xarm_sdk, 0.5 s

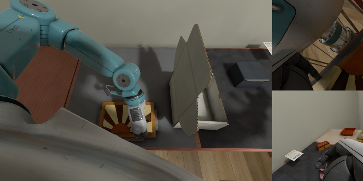R 520 -421 222, 58 58 -57, 71 -71 0, 24, tips 15 19 124, 15 74 125, 6 44 74. L 248 60 48, 13 -22 -97, 83 56 -2, 14, tips 14 -26 124, 15 -66 125, 7 -44 68. Base. Head 26 60. Camera 128 29 547, 45 22 -87, 44 -90 0
right.set_servo_cartesian([519.9, -421.2, 221.9, -180.0, -55.1, 44.9])
right.set_gripper_position(217)
right.move_thumb(14.7, 19.5, 124.1)
right.move_index(15.4, 74.1, 125.0)
right.move_middle(6.4, 43.9, 74.2)
left.set_servo_cartesian([248.2, 60.4, 47.7, -178.9, 14.8, 124.4])
left.set_gripper_position(125)
left.move_thumb(14.2, -25.7, 123.8)
left.move_index(15.3, -65.9, 125.4)
left.move_middle(6.6, -43.6, 68.0)
base.move(0.0, 0.0, 0.0)
head.move(25.9, 60.2)

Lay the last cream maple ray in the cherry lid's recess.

right.set_servo_cartesian([519.9, -421.1, 221.9, -180.0, -55.1, 44.9])
right.set_gripper_position(215)
right.move_thumb(14.8, 19.3, 124.1)
right.move_index(15.4, 74.3, 125.0)
right.move_middle(6.3, 44.0, 73.6)
left.set_servo_cartesian([250.2, 61.6, 35.3, -178.7, 8.0, 125.7])
left.set_gripper_position(0)
left.move_thumb(14.4, -29.8, 122.9)
left.move_index(15.8, -61.2, 124.4)
left.move_middle(6.5, -43.8, 67.4)
head.move(25.8, 60.2)
